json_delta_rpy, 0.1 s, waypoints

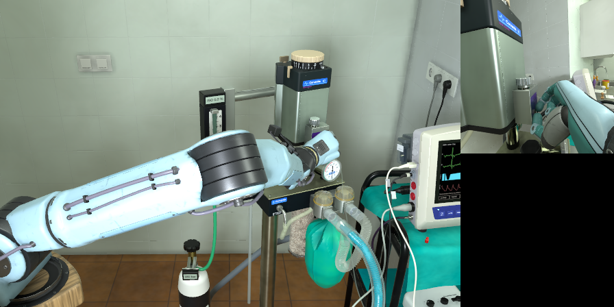R 963 -187 1244, 68 52 -52, 73 -42 53, 0, tips 16 37 106, 19 56 107, 7 44 65, -10 42 59, -22 41 53. Camera -9 -804 1767, 64 63 -44, 70 -71 0

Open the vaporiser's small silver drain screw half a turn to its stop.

{"arm": {"position": {"x": 3.6, "y": 5.9, "z": 4.8}, "rotation": {"roll": -6.4, "pitch": -15.5, "yaw": 0.9}, "grip": 0.01, "thumb": {"thumb_x": 4.0, "thumb_y": 15.0, "thumb_z": -8.2}, "index": {"index_x": 3.0, "index_y": -13.0, "index_z": -9.0}, "middle": {"middle_x": 0.0, "middle_y": 0.0, "middle_z": -0.2}, "ring": {"ring_x": 0.0, "ring_y": 0.0, "ring_z": -2.0}, "little": {"little_x": 0.1, "little_y": 0.0, "little_z": 0.1}}}
